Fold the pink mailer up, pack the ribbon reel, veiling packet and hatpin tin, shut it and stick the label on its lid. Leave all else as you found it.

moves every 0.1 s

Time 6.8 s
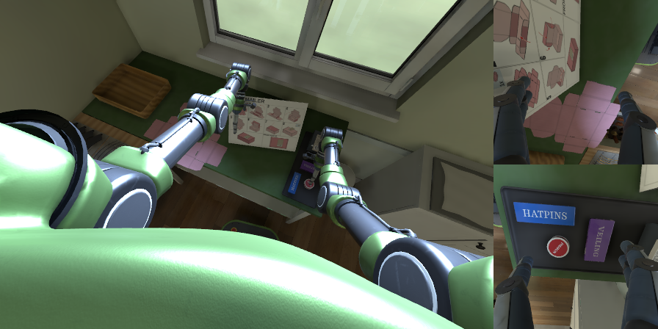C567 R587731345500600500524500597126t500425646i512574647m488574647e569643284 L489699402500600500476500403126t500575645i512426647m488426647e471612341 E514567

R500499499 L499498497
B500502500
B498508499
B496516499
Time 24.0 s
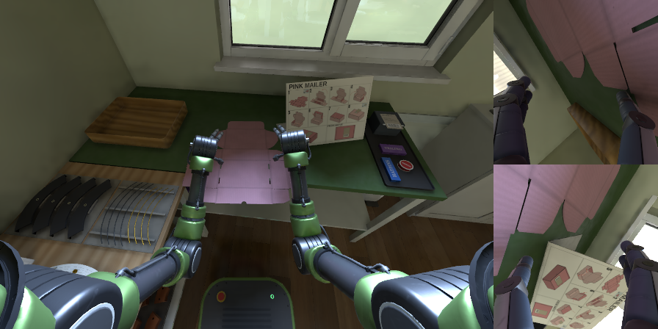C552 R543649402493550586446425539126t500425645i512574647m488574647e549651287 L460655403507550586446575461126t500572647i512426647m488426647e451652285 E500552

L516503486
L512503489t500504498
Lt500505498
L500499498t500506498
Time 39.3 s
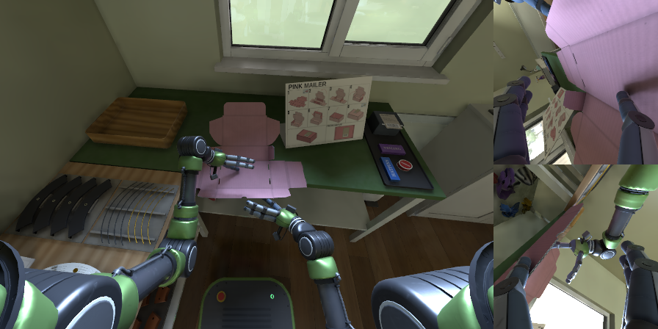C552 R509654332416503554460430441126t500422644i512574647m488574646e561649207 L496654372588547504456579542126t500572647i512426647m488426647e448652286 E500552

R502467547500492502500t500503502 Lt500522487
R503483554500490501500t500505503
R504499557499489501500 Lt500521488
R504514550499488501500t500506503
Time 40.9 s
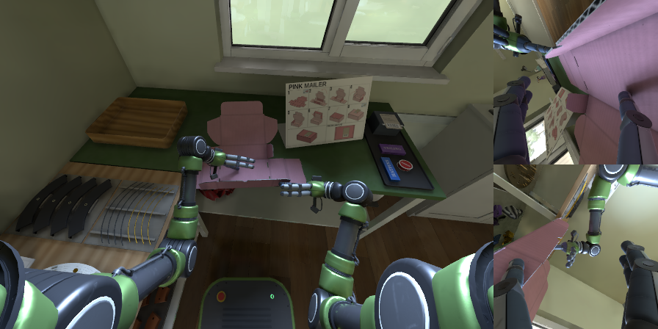C552 R535645343400505508491423437126t500414640i512574647m488574646e556659252 L496654373589546504457579544126t500575646i512426647m488426647e448652286 E500552

R516503539498487499500t500506503
R490505544498487499500t500507503
R471505539499487499500t500506502
R458505522499488499500t500504502
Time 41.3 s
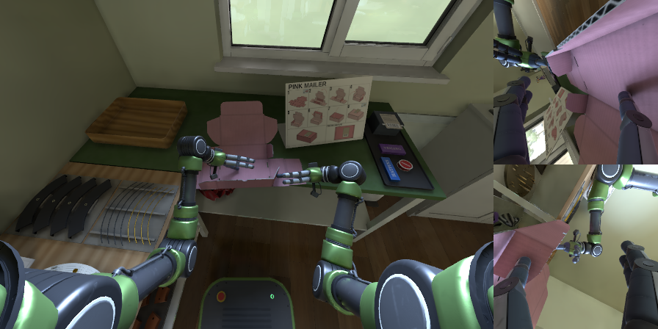C552 R532646355400506493500421438126t500423644i512574647m488574646e562657269 L496654372588547504456579544126t500575646i512426647m488426647e447652286 E500552

R452505505499488499500t500503502
R455507484500489499500 Lt500519488
R463506473500490499500t500502501
R483495483502493500500t500502501 Lt500519488
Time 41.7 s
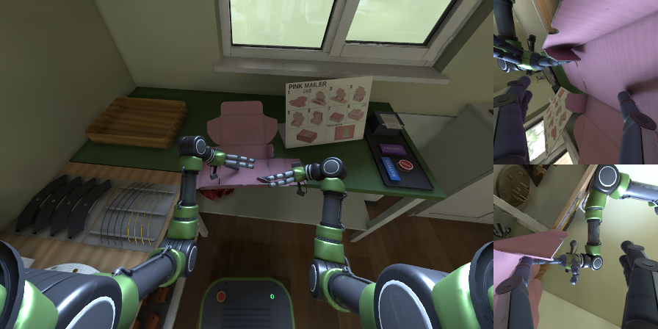C552 R519648350402507481506421439126t500425645i512574647m488574646e559657271 L496654372588547504456579544126t500574646i512426647m488426647e448652285 E500552

R501480503503497500500
R513466521505500501500
R515459530505503501500
R514461539506504501500
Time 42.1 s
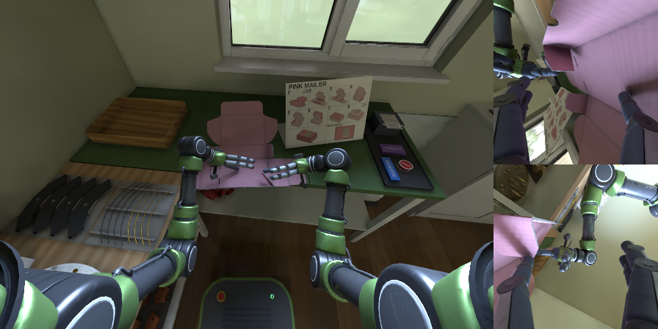C552 R521640355402507481507424435126t500426646i512574647m488574646e561655276 L496654372588546504457579544126t500575645i512426647m488426647e448652285 E500552

R511469544506505500500t500499499 Lt500520489
R507480536505504500500
R504490521
R501496508
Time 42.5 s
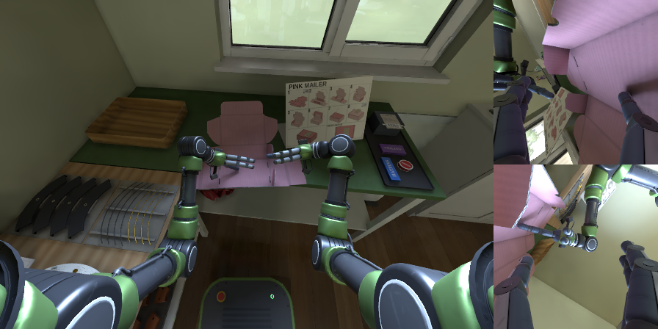C552 R524632367401508485504428431126t500425645i512574647m488574646e563651286 L496654372588546504457579544126t500575645i512426647m488426647e448652285 E500552

hold
hold
Lt500520490
hold
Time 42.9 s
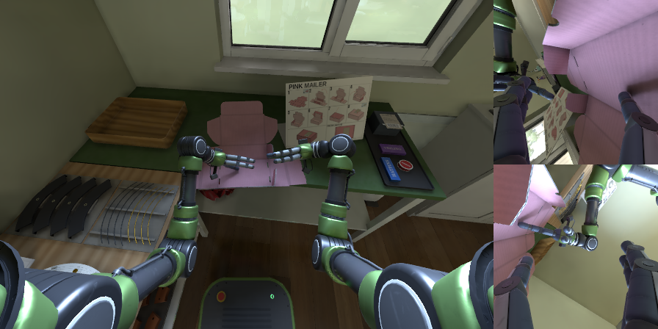C552 R525631367401508486504428431126t500425645i512574647m488574646e563651287 L496654372588546504457579544126t500575646i512426647m488426647e448652285 E500552

Lt500519490
R499501500
R498501500
hold
hold
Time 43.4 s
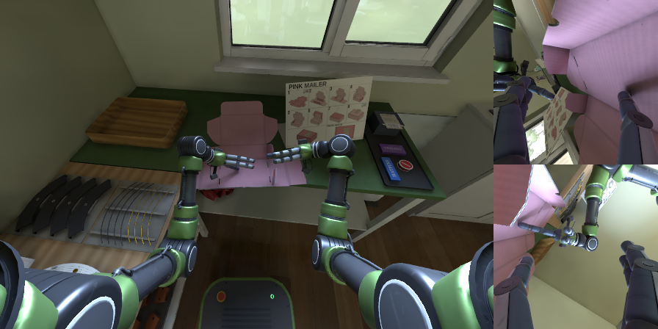C552 R524632367401508486504428431126t500425645i512574647m488574646e563651287 L496654372588547504456579544126t500574646i512426647m488426647e448652285 E500552

hold
R498503518499500499500t500505500i500496500m500495500 Lt500520488
R496506535498500498500t500513500i500488500m500488500
R495508550497500498500t500513500i500488500m500488500
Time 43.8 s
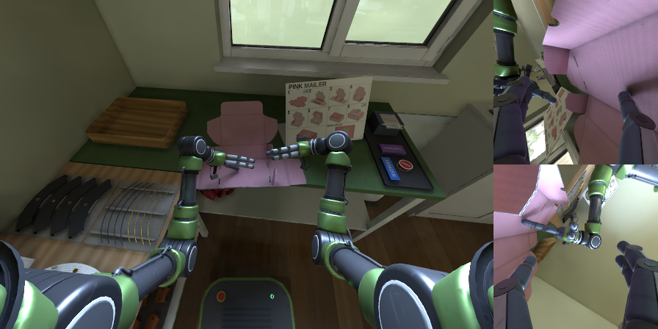C552 R524633373401509485504427432116t500433646i512566647m488566647e563650290 L496654372588547504456579544126t500575646i512426647m488426647e448652286 E500552

R494509555497500497500t500512500i500489500m500489500
R494510556496500497500t500512500i500489500m500489500
R494510556496500497500t500512500i500489500m500489500
R496512556496500498500t500511500i500489500m500489500
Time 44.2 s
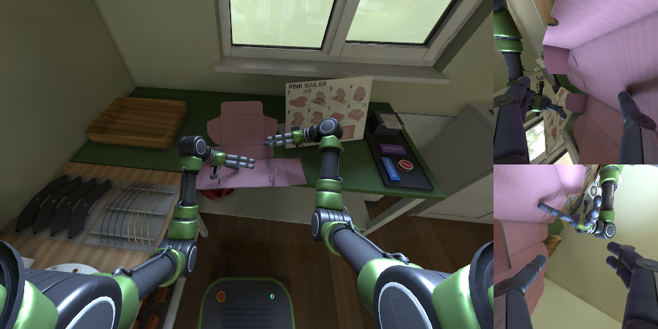C552 R522636391402510484502424435088t500448646i512553647m488552647e564641304 L496654372588547504456579544126t500575646i512426647m488426647e448652285 E500552

R496514553t500505500i500496500m500496500
R498521536502501499500t500503500i500496500m500496500 Lt500521488
R499527516508501500500t500503500i500499500m500498500
R500529498515501500500t500508500i500494500m500494500
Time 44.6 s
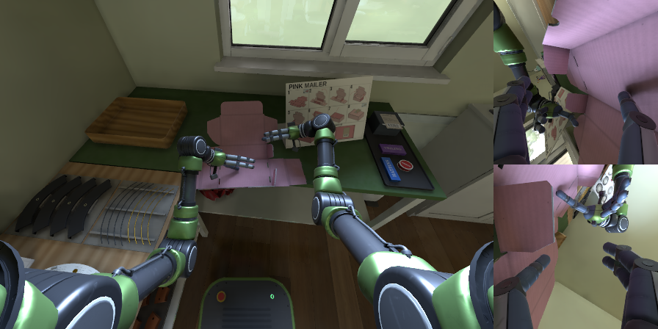C552 R521643402402511484502426433078t500453646i512548647m488548647e564633314 L496654372588547504456579544126t500575646i512426647m488426647e448652285 E500552

R500526488520501501500t500502500i500499500m500499500
R501514476522501501500t500498500i500499500m500499500
R501504467523501501500
R501498460524500501500
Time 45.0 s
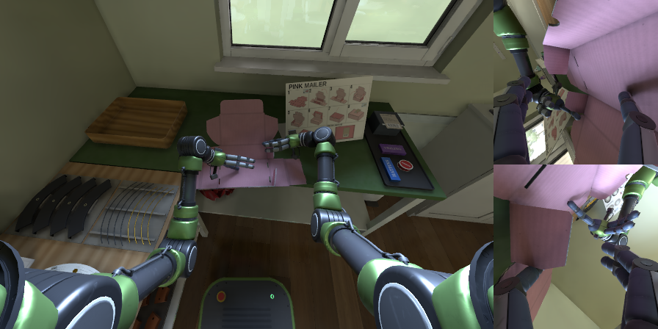C552 R522647394402514488502445417076t500453646i512546647m488546647e564641304 L496654372588546504457579544126t500575646i512426647m488426647e448652285 E500552

R501500457524500501500
R501506456523500501500
R501511457522500501500
R500513460519499501500
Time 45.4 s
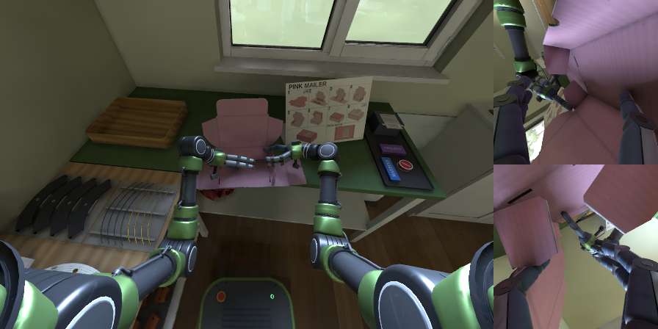C552 R522648383402516492502466406077t500452645i512546647m488546647e562651288 L496654372588546504457579544126t500575646i512426647m488426647e448652285 E500552

R499512465515498501500
R498509475511498502500
R498507486508497501500 Lt500520488
R496506498507498501500t500501500
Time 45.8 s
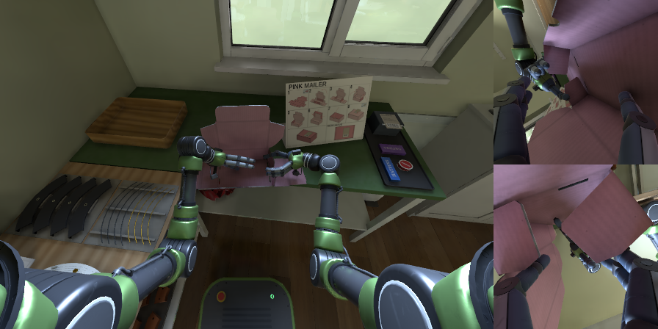C552 R522651374402516492505482402077t500452645i512546647m488546647e561655278 L496654372588546504457579544126t500575645i512426647m488426647e448652286 E500552

R495505507506500501500
R493505512506501501500
R492506513506502501500i500499500
R491508510505502500500
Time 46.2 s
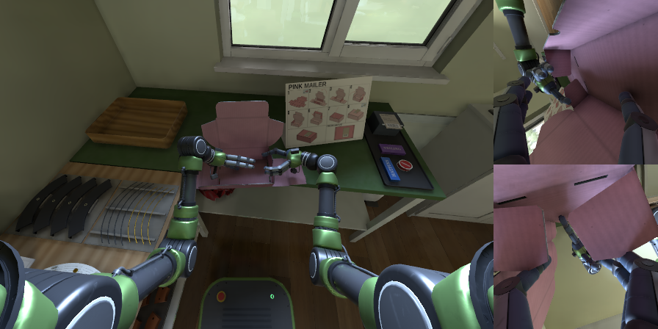C552 R520651377401516494504489401076t500454646i512547647m488546647e561655279 L496654373589546504457579544126t500576645i512426647m488426647e448652286 E500552

R491512506503503500500t500499500
R492514502i500498500 Lt500519489
R493516500t500498500 L500511498
R490514499 L500505498
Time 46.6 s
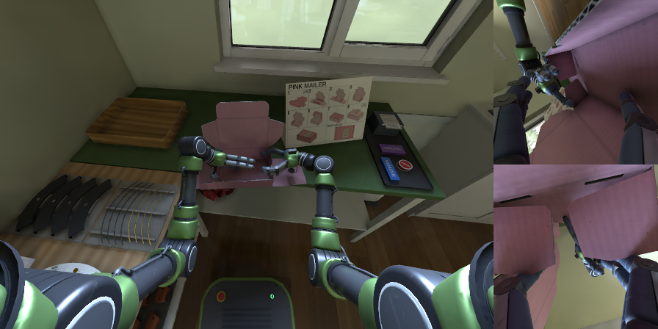C552 R518653378401517497501492400075t500454646i512546647m488546647e560655279 L496654373589546504457579544126t500576645i512426647m488426647e448652286 E500552

R487513498 L497498499
R488512497t500497500 L482489501496499498500
L464480504498499497500t500516491
Ri500501500 L450472508501499497500t500510494
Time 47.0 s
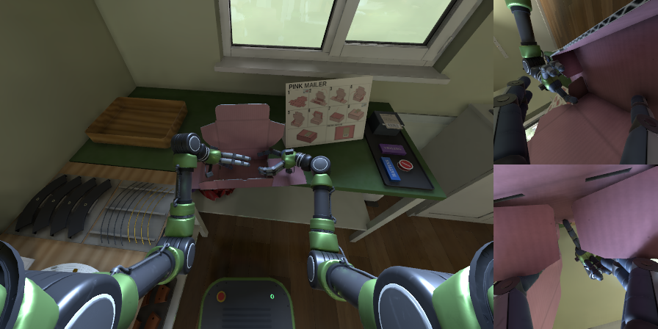C552 R515653377402518497501492400076t500453646i512545647m488546647e559655277 L490650373590544503458581542126t500593636i512426647m488426647e446651287 E500552

L445468510503500497500t500495503
L444467511504500497500t500485509
R499510498 L444469514505501497500t500484509
L444473519505502496500
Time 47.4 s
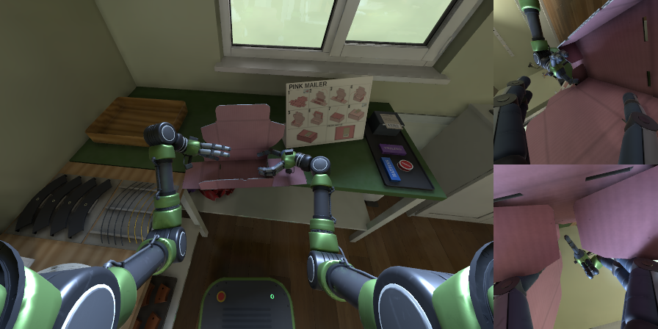C552 R515653377402518497501492400077t500452646i512546647m488546647e559655277 L472639376591541505461580546126t500579644i512426647m488426647e440649293 E500552

L446479526506503496500
L455493535506505493500
L466509540505508491500
Ri500501500 L482524532503509490500t500499500
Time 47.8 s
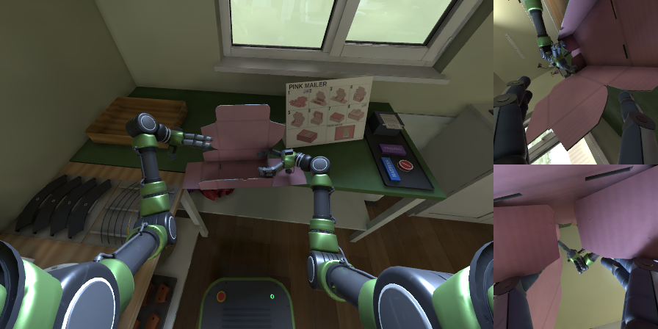C552 R515653377402518497501492400077t500452646i512546647m488546647e559655277 L458637387594533501471580553126t500576645i512426647m488426647e432643301 E500552

L493532519501509491500
L501527507
hold
hold
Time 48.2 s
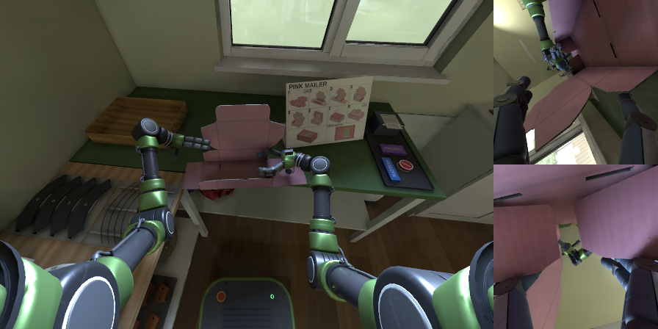C552 R515653377402518497501492400077t500452646i512547647m488546647e559655276 L457645390596527495480581555126t500575645i512426647m488426647e430640304 E500552

Rt500499499
L501501500499500500500
hold
Rt500498500
L501500500500500500500
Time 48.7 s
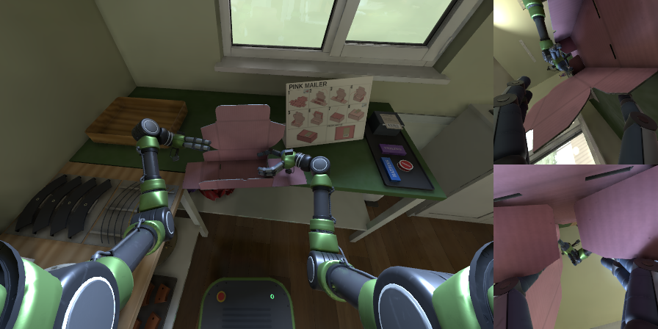C552 R515653377402518497501492400077t500452645i512547647m488546647e559655277 L457645390596527494480582554126t500575645i512426647m488426647e430640304 E500552

hold
hold
L501500501
hold
Ri500499500
hold
L501500500
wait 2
Rt500499501 L500498491
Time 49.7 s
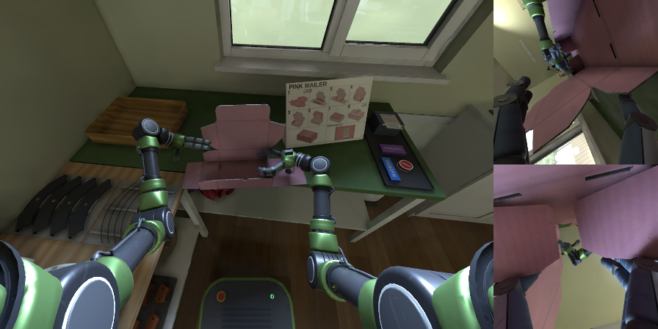C552 R515653377402518497501492400077t500452645i512546647m488546647e559655277 L458645390596527494480581555126t500575645i512426647m488426647e430640304 E500552

L500497480500501499500
L504498466501501498500
Rt500499500 L512501456
L525503456501500498500
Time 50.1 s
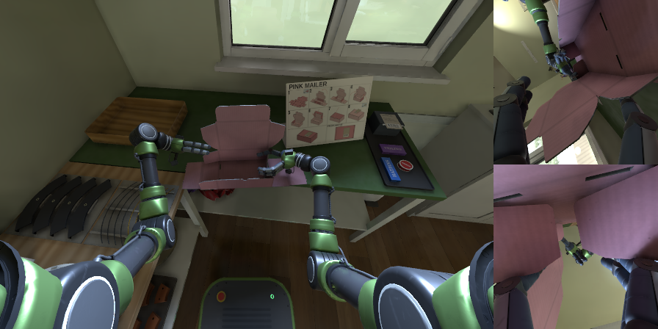C552 R515653377402518497501492400076t500453646i512546647m488546647e559655276 L458644383596526494481581555126t500575645i512426647m488426647e431645297 E500552

L538505463501500498500
L548507479502500497500
Rt500498499 L553509496502499497500t500499501
Ri500501500 L549511515502498497500
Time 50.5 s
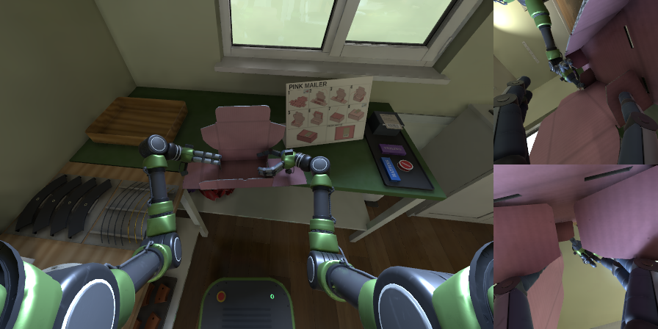C552 R515653377402518497501491400076t500453646i512546647m488546647e559655277 L472646373597524495483580557126t500576645i512426647m488426647e437651288 E500552

L539510524502498497500
L514506508503498497500
L489501482503498497500t500499500
L473500460503498497500
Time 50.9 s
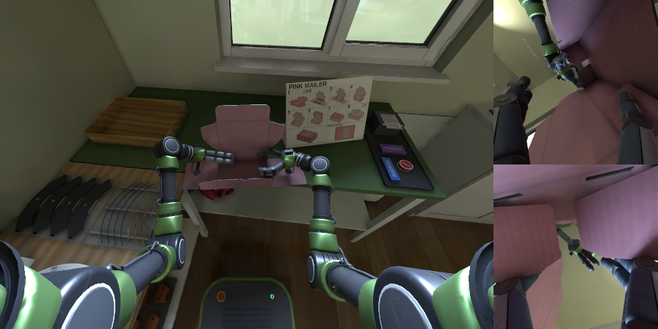C552 R515653377402518497501492400076t500453645i512546647m488546647e559655276 L479649376598521498484579559126t500574646i512426647m488426647e439651286 E500552

L466502450503498496500
L458503451503498496500t500501500
L449503455503498496500
L442501459503498496500
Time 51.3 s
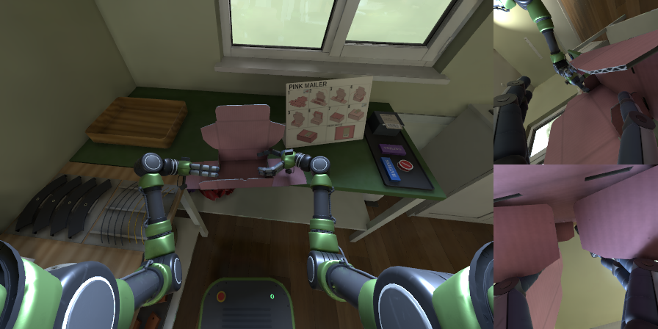C552 R515653377402518497501492400077t500452645i512546647m488546647e559655277 L468649363598517501485578561126t500575646i512426647m488426647e438656272 E500552

L441500460503499496500
L449499456503500496500
L462500452502500496500
L486500453502502496500
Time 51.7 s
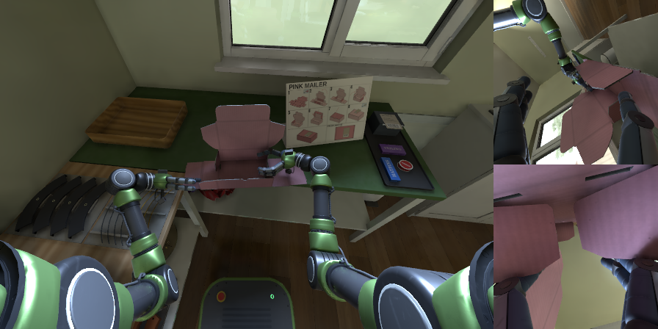C552 R515653377402518497501492400077t500452645i512546647m488546647e559655277 L449649347599513504488576563126t500575646i512426647m488426647e437658264 E500552

L508500461500503496500
L523499488499505496500
L527498516498506496500
L524496540497508496500
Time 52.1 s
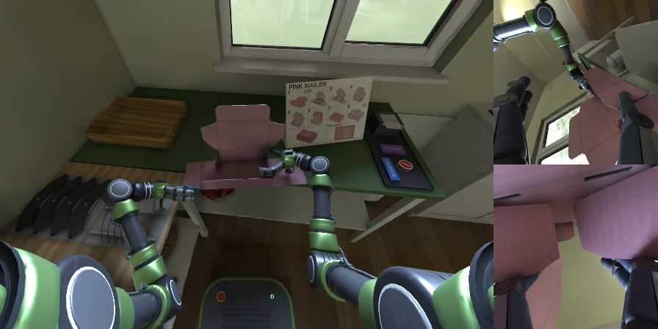C552 R515653377402518497501492400077t500452645i512546647m488546647e559655277 L453648340600508500494577564126t500575646i512426647m488426647e439659259 E500552

L521495550496508496500
L526494547496509496500
L534493538496509496500t500500499
Rt500499501 L542495522496509495500
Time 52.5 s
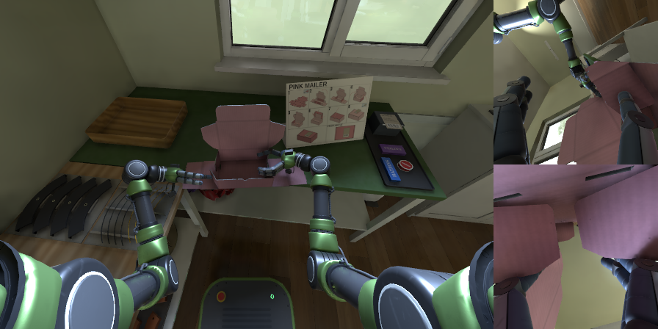C552 R515653377402518497501492400077t500452645i512547647m488546647e559655277 L461647354599503489504580560126t500575646i512426647m488426647e436656273 E500552

L546497507496508495500
L543501489496506494500
Rt500499500i500500501 L535501479497504493500
L516493486499499492500
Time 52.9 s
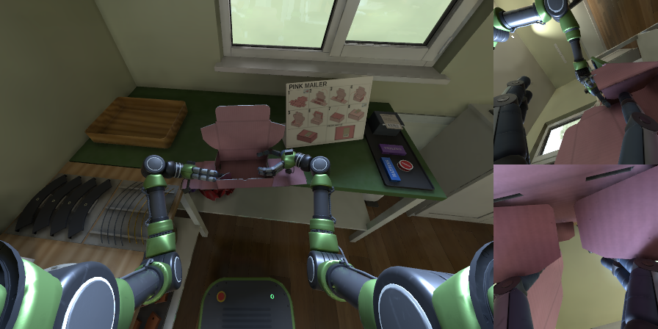C552 R515653377402518497501492400077t500453646i512547647m488546647e559655277 L474646354598496482513582556126t500575645i512426647m488426647e439656274 E500552

Rt500501499i500497500m500498500 L498482500500493492500
Rt500504500i500494500m500495500 L485470508501488492500
Rt500507499i500493499m500494499 L480464508502485492500t500499501
Rt500505500i500497500m500497500 L485470503502488494500
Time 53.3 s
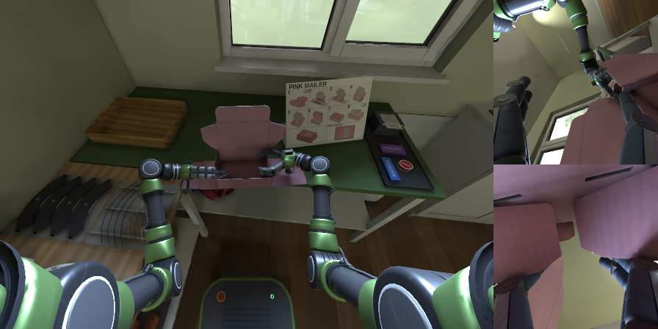C552 R515653377402518497501491400071t500456646i512544647m488543647e559655277 L473640354599489490515580557126t500576645i512426647m488426647e439657270 E500552

Rt500501500m500501500
Rt500497500i500502500
Rt500496500i500503500m500503500
Rt500496500
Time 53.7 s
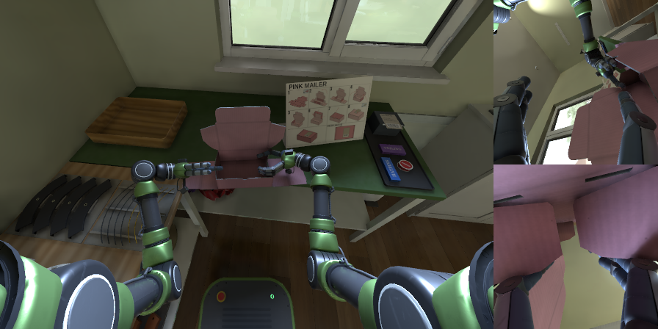C552 R515654377402518497501491400066t500459646i512542647m488542647e559655277 L470634355599485498513579560126t500575646i512426647m488426647e439657269 E500552

Rt500496500i500503500m500502500 L500500500
Rt500496500
Ri500502500
Rm500501500 L500500500
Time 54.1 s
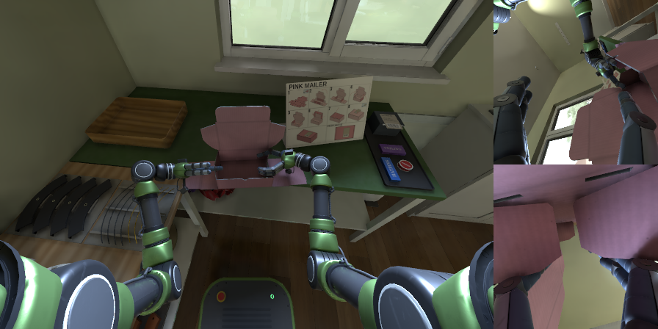C552 R515653377402518497501491400071t500456646i512544647m488544647e559655277 L470634355599485498513579560126t500575646i512426647m488426647e439657269 E500552

hold
Rm500501500
L500500500
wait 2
L494499498495494499500
Ri500502500 L489498496491488498500
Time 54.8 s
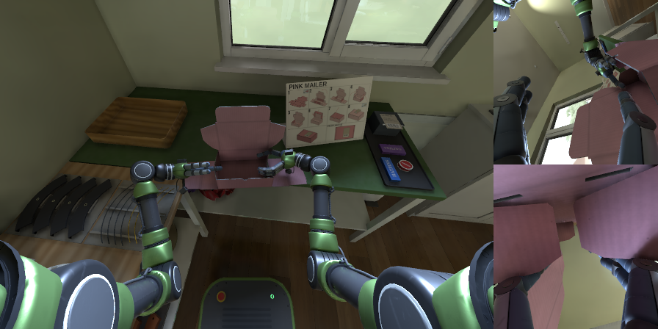C552 R515653377402518497501491400072t500456646i512544647m488545647e559655277 L469634355599485501512580558126t500575646i512426647m488426647e439657268 E500552

L484498493487483498500
Ri500501500 L483498492486481498500
L484501492485481499500
Rt500498500 L486505492484481499500
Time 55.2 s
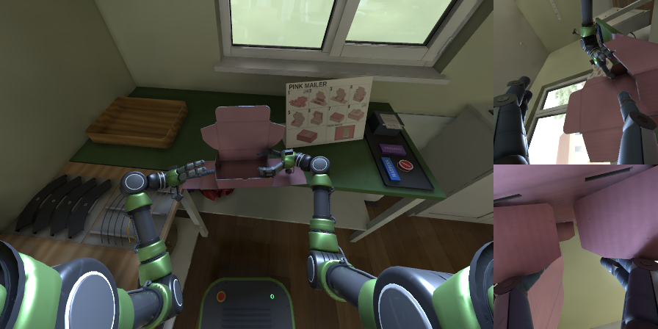C552 R515653377402518497501491400073t500455646i512545647m488545647e559655277 L463634353596485523503588547126t500575646i512426647m488426647e441659260 E500552

L488510493484481499500
L491515493483481500500
L493519493483482501500
L495522493483482501500
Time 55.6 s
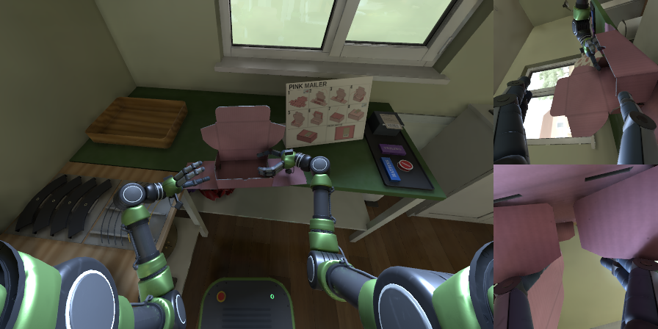C552 R515653377402518497501491400073t500455646i512545647m488545647e559655277 L460638351589491545495596529126t500575646i512426647m488426647e445659250 E500552

L496523494483483501500
L496524495483483502500
L495523496482483503500
L495523496482483503500
